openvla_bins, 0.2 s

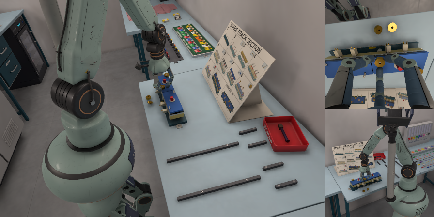R -3 -105 1055, 12 76 63, 41 -62 67, 29, tips 0 -22 146, 19 11 146, -20 11 146. Base. Camera 677, -13 -76 -63

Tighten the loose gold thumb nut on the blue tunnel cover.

128 128 128 117 60 72 54 128 127 129 129 129 129 128 128 128 128 128 128
